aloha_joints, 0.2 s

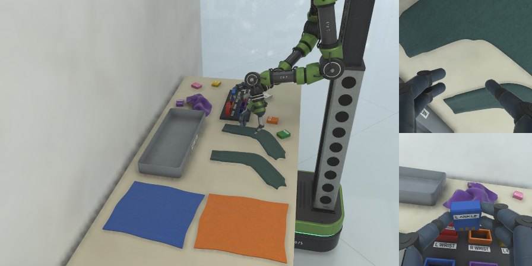R joints -52 -17 80 60 11 36, 422 13 127, 95 -1 -30, 6 -98 21, 37, tips 0 -26 145, 12 29 146, -12 27 147. L joints 0 -21 102 -25 -100 -27, 314 278 86, 28 9 -96, -82 54 -19, 57, tips 0 38 145, 12 -37 147, -12 -37 146. Torso joints 828. Base. Camera 151 1810 1080, 22 -80 -55, -97 -23 -4
[-0.008, -0.375, 1.778, -0.437, -1.742, -0.473, 0.46, 0.000, 0.038, 0.145, 0.012, -0.037, 0.147, -0.012, -0.037, 0.146, -0.900, -0.296, 1.391, 1.045, 0.185, 0.631, 0.29, 0.000, -0.026, 0.145, 0.012, 0.029, 0.146, -0.012, 0.027, 0.147, 0.828, 0.000, 0.000, 0.000]

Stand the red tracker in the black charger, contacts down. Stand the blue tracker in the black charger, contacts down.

[-0.057, -0.384, 1.739, -0.572, -1.715, -0.547, 0.46, 0.000, 0.038, 0.145, 0.012, -0.038, 0.147, -0.012, -0.036, 0.146, -1.018, -0.282, 1.386, 1.224, 0.297, 0.675, 0.17, 0.000, -0.015, 0.142, 0.012, 0.025, 0.145, -0.012, 0.013, 0.143, 0.828, 0.000, 0.000, 0.000]
